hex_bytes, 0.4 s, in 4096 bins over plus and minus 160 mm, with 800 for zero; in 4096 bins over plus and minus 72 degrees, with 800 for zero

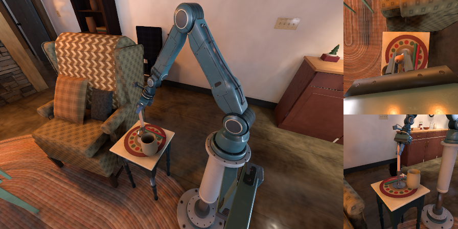R -194 489 637, -49 86 10, 19 0 98, 16. Camera 1377, 0 63 77, 100 0 0

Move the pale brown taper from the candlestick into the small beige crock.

8B78006C2800800800FED
